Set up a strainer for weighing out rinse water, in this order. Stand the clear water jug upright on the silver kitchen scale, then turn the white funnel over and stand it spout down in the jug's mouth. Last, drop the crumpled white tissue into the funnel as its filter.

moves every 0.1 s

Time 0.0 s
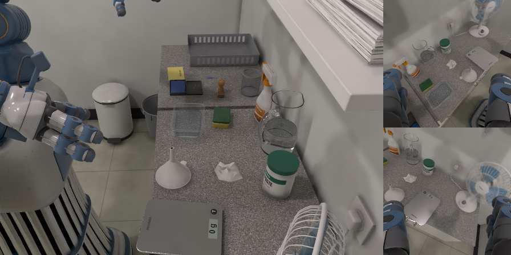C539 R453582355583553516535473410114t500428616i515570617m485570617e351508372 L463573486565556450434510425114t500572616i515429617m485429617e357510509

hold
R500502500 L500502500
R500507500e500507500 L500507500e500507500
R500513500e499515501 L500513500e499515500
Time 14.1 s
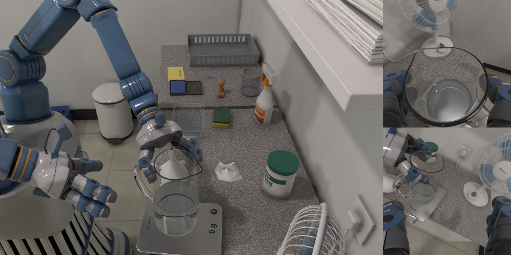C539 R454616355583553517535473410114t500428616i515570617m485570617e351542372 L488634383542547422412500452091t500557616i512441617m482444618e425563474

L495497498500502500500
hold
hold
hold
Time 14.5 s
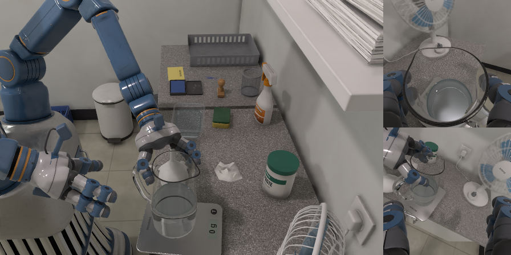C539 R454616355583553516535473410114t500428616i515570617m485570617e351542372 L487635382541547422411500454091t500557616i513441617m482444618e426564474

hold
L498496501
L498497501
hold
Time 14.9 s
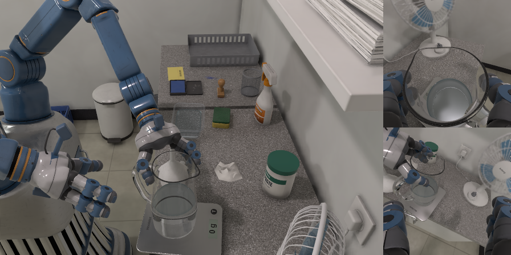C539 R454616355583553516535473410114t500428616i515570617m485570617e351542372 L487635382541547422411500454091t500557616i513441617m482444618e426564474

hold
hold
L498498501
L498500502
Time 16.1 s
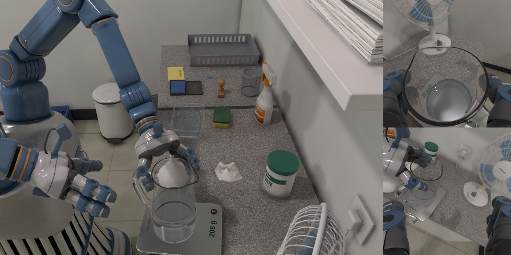C539 R454616355583553516535473410114t500428616i515570617m485570617e351542372 L486640383541547422412500453091t500557616i513441617m483444618e426565470

hold
L499500501t500486500i502513501m502511500
Lt500495501i501504501m501504501
Lt500501500i500499500m499500500
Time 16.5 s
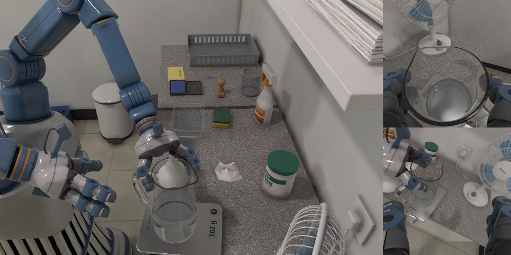C539 R454616355583553516535473410114t500428616i515570617m485570617e351542372 L486641383541547422412500453092t500557616i514441617m484444618e426565470

Lt500501500i499498500m499499500
Lt500501500i500498500m500498500
Lt500501500i500497500m500497500
Lt500506500i500494500m501493500
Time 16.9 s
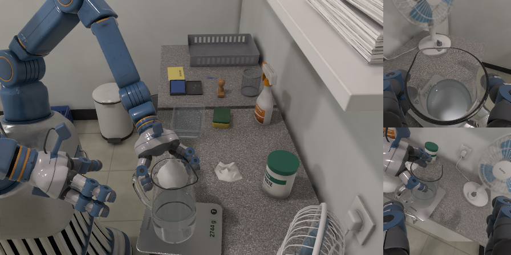C539 R453616355583553516535473410114t500428616i515570617m485570617e351542372 L486640383541547422412500453097t500560616i514439617m483442618e426565470

Lt500512500i501493501m501488500
Lt500513499
Lt500508499i501496500m501493500
Li501498499
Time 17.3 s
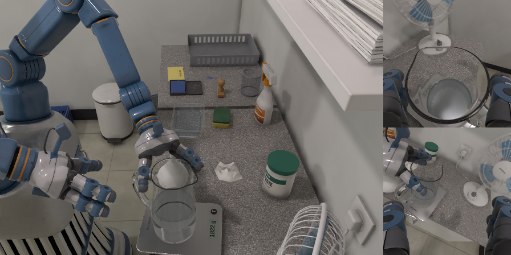C539 R453616355583553516535473410114t500428616i515570617m485570617e351542372 L486640383541547422412500453114t500572615i514431618m484430618e426565471

Lm501499500
L499499500
L498496502
L496491506i500499500
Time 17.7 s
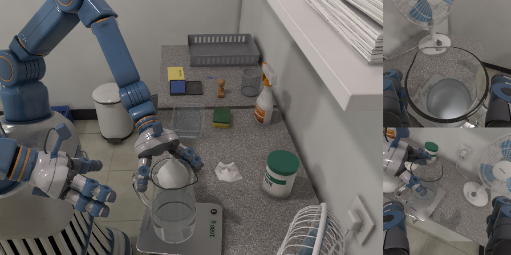C539 R453616355583553516535473410114t500428616i515570617m485570617e351542372 L486640383541547422412500453114t500572615i515430617m485429618e426564471

L494485512
L492482517499499499500
L492486524498498498500
L493493531497497498500e488489518
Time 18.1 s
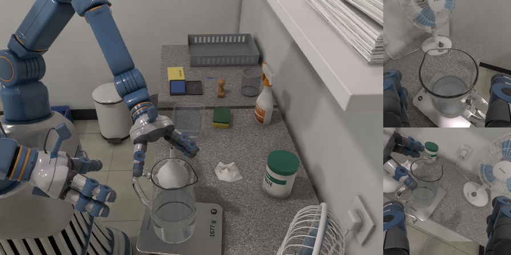C539 R453616355583553517535473410114t500428616i515570617m485570617e351542372 L483634391543545422412500452114t500572615i515429617m485429618e421559477

L495505537496495497500e493494517
L496516541495494496500
L495523542494493496500
L495527543494493495500
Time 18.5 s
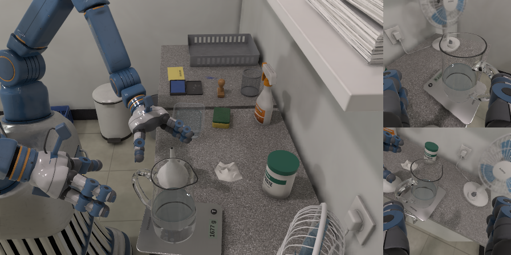C539 R453616355583553517535473410114t500428616i515570617m485570617e351542372 L481639408552537423417501444114t500572615i515429617m485429618e420558483

L494528543494493495500
L493528542493493495500
L491530541493493495500
L490530539494493495500
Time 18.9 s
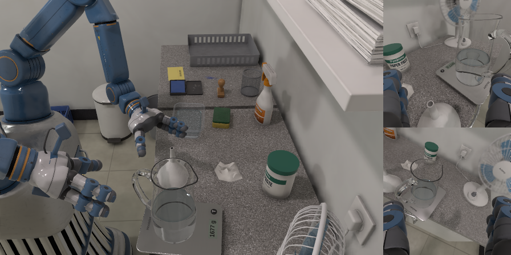C539 R453616355583553517535473410114t500428616i515570617m485570617e351542372 L478652427563525426424501435114t500572615i515429617m485429618e428566488

L490527533494493495500
L491524527495494496500
L493518519496496497500
L494511511
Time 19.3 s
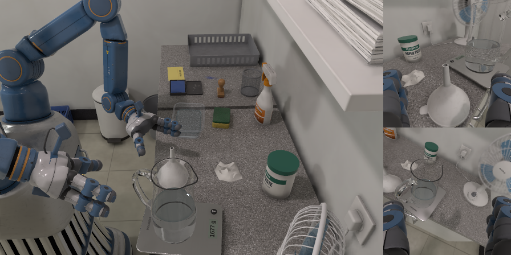C539 R453616355583553516535473410114t500428616i515570617m485570617e351542372 L474662439570516430430500429114t500572615i515429617m485429618e436578494

L497505504499499500500
L499502501
hold
hold
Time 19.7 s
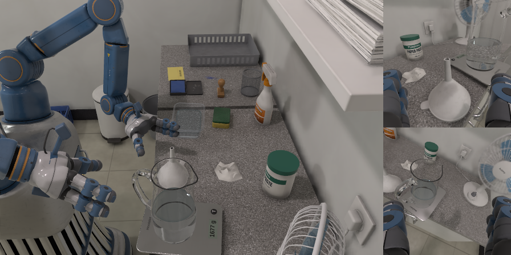C539 R453616355583553516535473410114t500428616i515570617m485570617e351542372 L473664440571515431430500428114t500572615i515429617m485429618e437580494

hold
hold
L501500499
hold
hold
L500500500
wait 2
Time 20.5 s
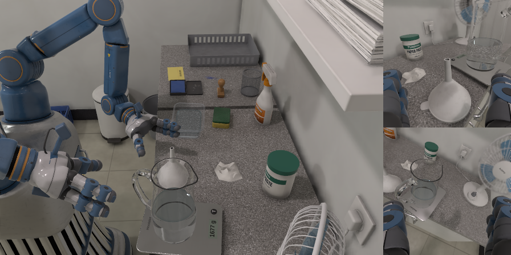C539 R453616355583553516535473410114t500428616i515570617m485570617e351542372 L474664440571515431430500428114t500572615i515429617m485429618e437581494

L502501498t500495501i500506500m500506500
L505503495t500488501i500512501m500511500
L509506491500501499500t500488500i500512500m500511499
L512507488t500489499i500511499m500510499
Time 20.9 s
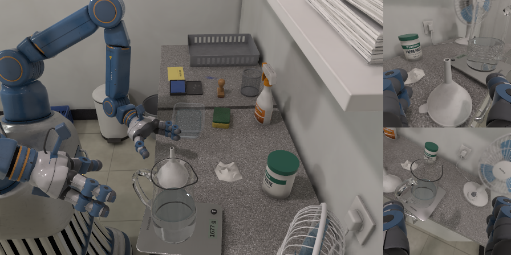C539 R453616355583553516535473410114t500428616i515570617m485570617e351542372 L476666438570514430430500429102t500563617i515439618m485439618e438582493

L513507487t500491499i500510499m500510499
L513506486t500489500i500511500m500511500
L512505487t500488500i500512500m500512500
L510503490t500488500i500512500m500512500
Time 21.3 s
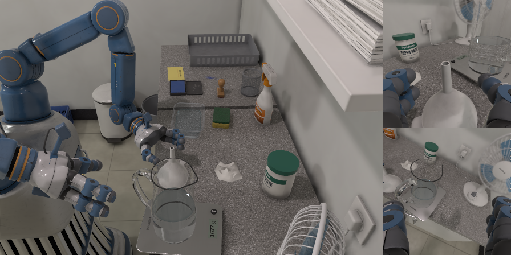C539 R453616355583553516535473410114t500428616i515570617m485570617e351542372 L482669432570514430429500429079t500552616i515450618m485450618e441586488

L506501494t500489500i500512500m500512500
L503500497t500489500i500512500m500512500
L502500499t500488500i500512500m500512500
Lt500488500i500512500m500512500
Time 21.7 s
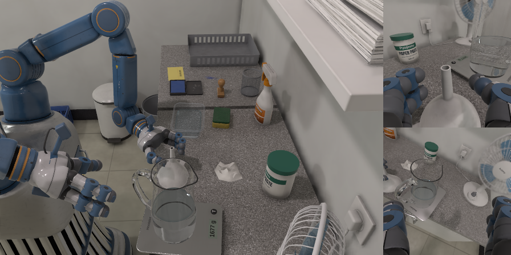C539 R453616355583553516535473410114t500428616i515570617m485570617e351542372 L484669430570514430430500429055t500540616i515463618m485462618e441587487

Lt500497499i500502499m500502499
Lt500492497i500507498m500507498
Lt500496500i500503500m500504500
Lt500494499i500505499m500505499
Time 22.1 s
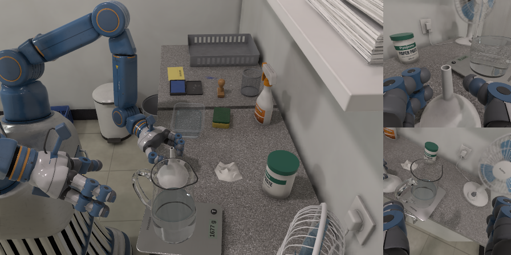C539 R453616355583553516535473410114t500428616i515570617m485570617e351542372 L484669430570514430430500429039t500532615i515470617m485469617e441587487

Lt500491497i500508498m500507498
Lt500499500i500501500m500501500
Rt500504500i500495500m500495500 Lt500498500i500501500m500502500
Rt500511500i500489500m500489500 Lt500500502i500501501m500501501
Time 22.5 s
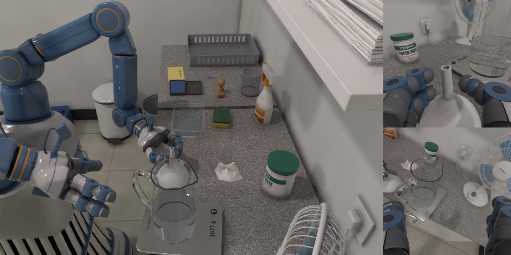C539 R453616355583553516535473410114t500429616i515570618m485570618e351542372 L484669430570514430430500429031t500527614i515473616m485473616e441587487

Rt500512500i500489500m500489500 Lt500498501i500503501m500503501
Rt500510499i500490499m500490499 Lt500497501
Rt500510499i500490499m500490499 Lt500496501i500504501m500504501
Rt500511500i500489500m500489500 Lt500496500i500504500m500504500
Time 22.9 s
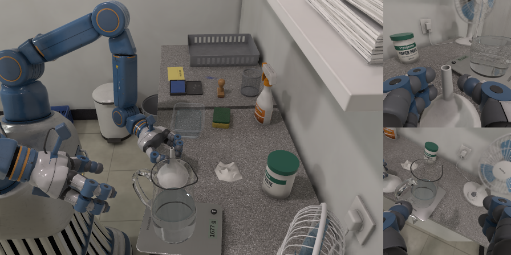C539 R453616355583553516535473410092t500442616i515556618m485556618e351542372 L484669430570514430430500429027t500525616i515476617m485475617e441587487

Rt500512500i500488500m500488500 Lt500495500i500505500m500505500
Rt500512500i500488500m500488500 Lt500495500i500506500m500505500
Rt500511500i500488500m500488500 Lt500495500m500505500
Rt500512500i500488500m500488500 Lt500495500i500505500m500505500
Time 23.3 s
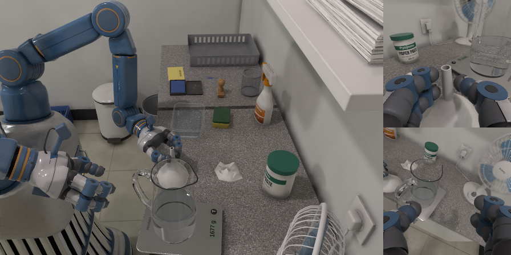C539 R453616355583553516535473410067t500454616i515544617m485544617e351542372 L484669430570514430430500429017t500520616i515481618m485480618e441587487

Rt500512500i500488500m500488500 Lt500495500i500506500m500506500
Rt500505500i500497500m500497500 Lt500499500i500506500m500501500
Rt500504499i500497499m500497499 Lt500498499i500502499m500502499
Rt500503500i500497500m500497500 Lt500496497i500503497m500504497
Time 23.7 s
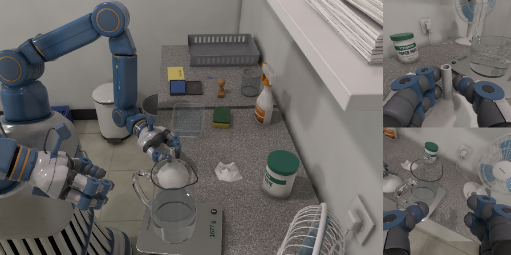C539 R453616355583553516535473410050t500463616i515536618m485536618e351542372 L484669430570514430430500429013t500519617i515484619m485482618e441587487

Rt500502500i500499500m500499500 Lt500494496i500503497
Rt500503499i500497499m500497499
Rt500502500i500498500m500498500 Li500504498m500505498
Ri500499500m500499500 Lt500495498
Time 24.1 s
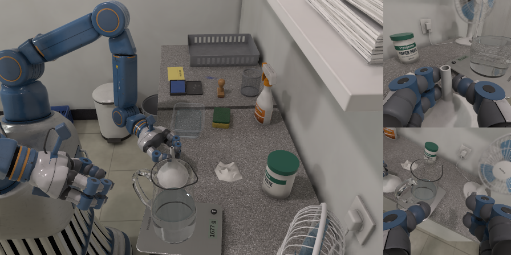C539 R453616355583553516535473410045t500466616i515534617m485534617e351542372 L484669430570514430430500429012t500517615i515483617m485482617e441587487

Rt500503500i500498500m500498500
Rt500500501i500499500m500499500
Rt500502500i500498500m500498500
Rt500501500
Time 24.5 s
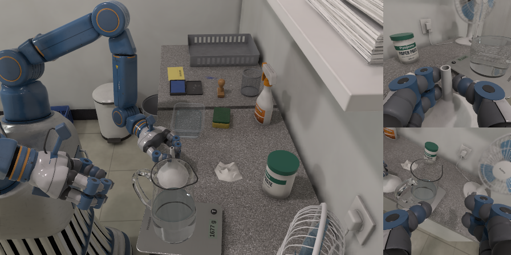C539 R453616355583553516535473410042t500468616i515532617m485532617e351542372 L484669430570514430430500429012t500518616i515483617m485482618e441587487

R501499501501500500500t500503499 L500498500
R504499502503499501500t500500499i500499500m500499500 L500494500
R507498505505498502500t500499500i500499500m500499500 L500489499498500500500
R511496508508497503500t500499500 L500484499496500500500
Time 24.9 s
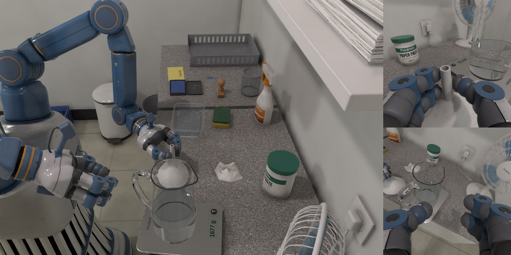C539 R456615356581554521537479410040t500468615i515531617m485531617e353542372 L484666430570513430430499429012t500518616i515483617m485482618e440585487

R516494512511495503500 L501480500493500501500
R519493514514494504500 L502477501490500502500
R519493516515494505500 L503476501486499502500
R518493517515494505500 L504476501483499502500
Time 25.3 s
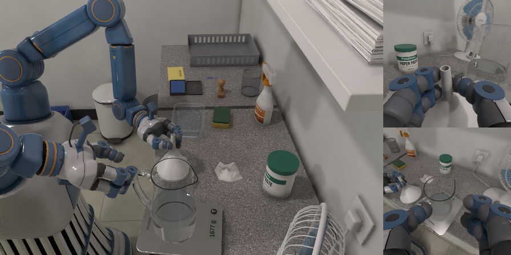C539 R464612363575553539546501411040t500468616i515531617m485531617e362542367 L485656430571503429430484430012t500518616i515483617m485482618e438581491

R518492518515495505500 L506477501482499502500
R517492519515495504500 L507477501482499502500
R516493519515494504500 L508478501482499502500
R515493520516494505500 L509478501482499501500
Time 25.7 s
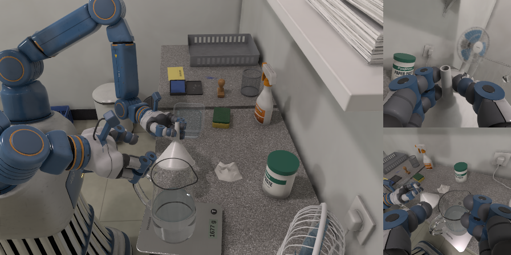C539 R472609371568547557552524418040t500468616i515531617m485531617e371543362 L488646430572487432432463436012t500518616i515483617m485482618e438582496

R514493521516494505500 L509479501482499502500
R512494522515494504500 L510479501482499502500
R511494523515495504500 L511479501482498502500
R510494524515495505500 L510479500482499502500
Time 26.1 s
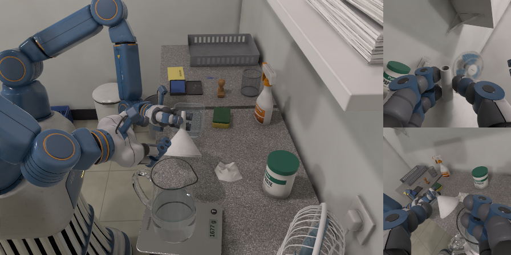C539 R477607381559536572556546431040t500468616i515531617m485531617e381546359 L493637431574471439435445447012t500518616i515483617m485482618e438585498

R508494522514495504500 L510479501481499502500
R506495520513495503500 L511479501481499502500
R504496516510496503500 L510479499482499502500
R502498511507498502500 L509478498482498502500
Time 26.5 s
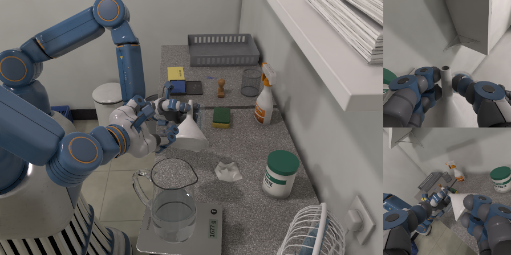C539 R480605389552526581558560444040t500468616i515531617m485531617e388548357 L498628431576458450438430464012t500518616i515483617m485482618e439587500

R501498506504499501500 L507478497482498502500
R500499502 L504478497482499502500
L502479496483499502500
L501481495485499502500
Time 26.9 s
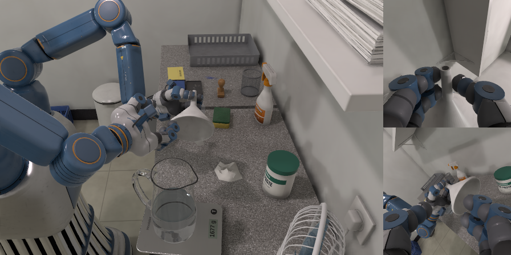C539 R480605390552524582557561446040t500468616i515531617m485531617e389548357 L500618429579450464442421483012t500518616i515483617m485482618e440589499

L499486495489499501500
L498490497492500501500e502506503
L499494498495500501500e501506506
hold
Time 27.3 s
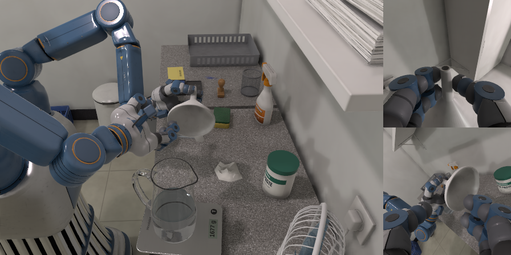C539 R480605390552524582557561446040t500468616i515531617m485531617e389548357 L499615428580448470443418491012t500518616i515483617m485482618e441591500

hold
L499499500
hold
R501500502t500504500i500496500m500496500
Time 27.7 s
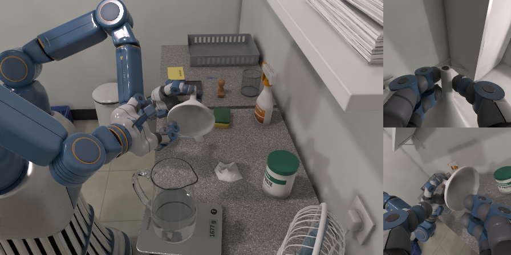C539 R480605390552524582557561446040t500468616i515531617m485531617e389549357 L499615428580448470443418491012t500518616i515483617m485482618e441591500

R502501506499499501500
R505502510t500504500i500496500m500496500
R507502515498499501500t500504500i500495500m500495500
R509503519498498502500t500501500i500499500m500499500
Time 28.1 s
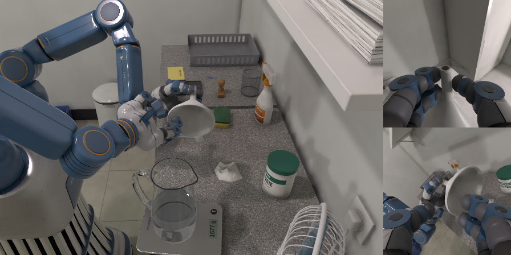C539 R483606395550527582557561445031t500473616i515526617m485526617e391549357 L499615428580448470443418491012t500518616i515483617m485482618e441591500

R510504521t500503499i500498499m500498499
R510505518499500501500t500499500i499500500m501500500
R508504515499500501500t500502500i500498500m500498500
R505503511t500504499i500497499m500497499
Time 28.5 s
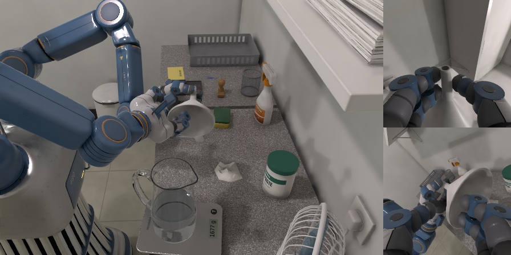C539 R487608402548529583557562445029t500474615i515525617m485525617e395550358 L499615428580448470443418491012t500518616i515483617m485482618e441591500

R503502507t500504499
R501501503t500499500i500501500m500501500
R500500501t500501500i500499500m500499500
Rt500499501i500500501m500500501
Ri500501500m500501500
Rt500502500i500499500m500499500
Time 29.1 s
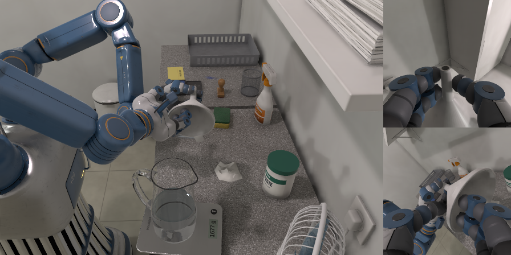C539 R488608404548529583557562445026t500476615i515524617m485524617e397550358 L499615428580448470443418491012t500518616i515483617m485482618e441591500

Rt500504501i500497501m500497501
hold
Rt500504501i500496501m500496501
Rt500505500i500495500m500495500
Rt500506500i500494500m500494500
